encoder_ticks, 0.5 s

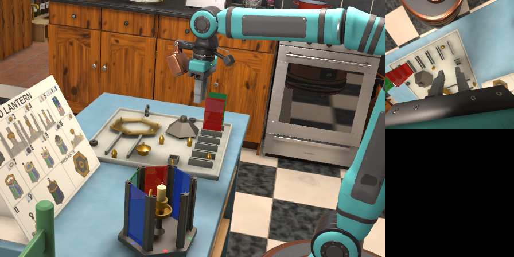R joints 34 -12 109 1 83 -1, 456 -260 224, 1 1 -100, 54 84 1, 27. Camera 789 1118 731, -21 -89 -39, -98 19 8
2431,1912,3288,2056,2991,2039,27

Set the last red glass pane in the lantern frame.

2612,1953,3260,2046,2979,1780,27
